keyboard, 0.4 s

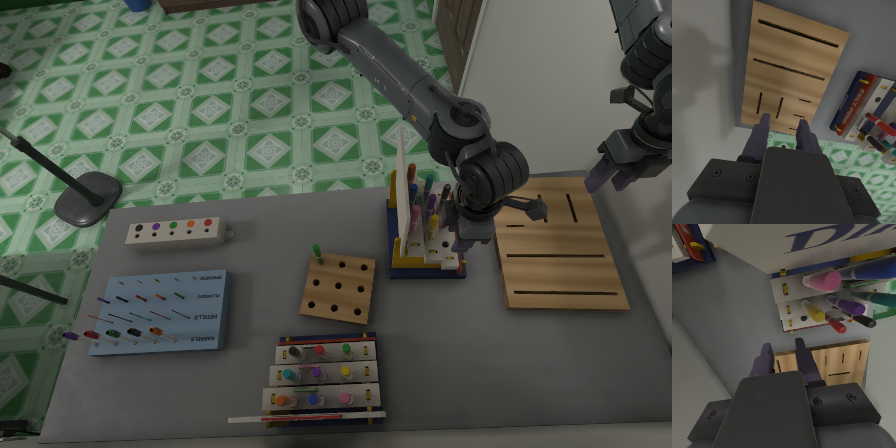R 174 618 288, -1 100 2, 2 -2 100, 32. L 448 585 372, 0 100 0, -100 0 -3, 39. Base. Camera 838, -9 88 47, 100 10 0

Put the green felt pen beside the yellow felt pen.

R> a69 s62 i1
